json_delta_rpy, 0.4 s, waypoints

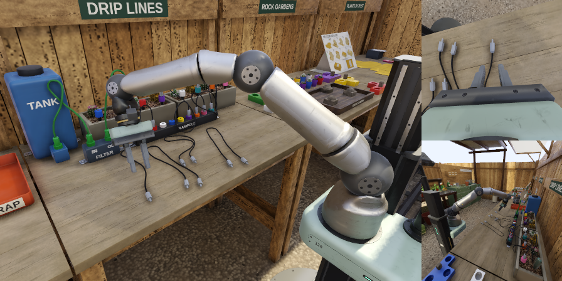R 432 -448 68, 7 43 -90, 99 -16 0, 29. Camera 695 148 495, -58 -66 -48, -75 66 2

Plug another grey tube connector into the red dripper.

{"arm": {"position": {"x": 12.3, "y": 49.7, "z": -31.4}, "rotation": {"roll": 11.7, "pitch": -1.8, "yaw": -4.7}}}
